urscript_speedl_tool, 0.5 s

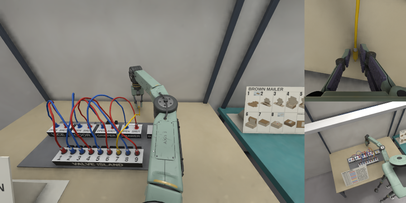R -100 470 633, 2 99 -10, -98 0 -19, 23. Base. Camera 515, 0 57 82, 100 0 0

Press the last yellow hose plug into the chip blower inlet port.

speedl(in_tool([-0.003, 0.001, 0.030, -0.01, 0.03, 0.00]), a=5)
rq_move(205)
set_base([0.000, 0.000, 0.000])
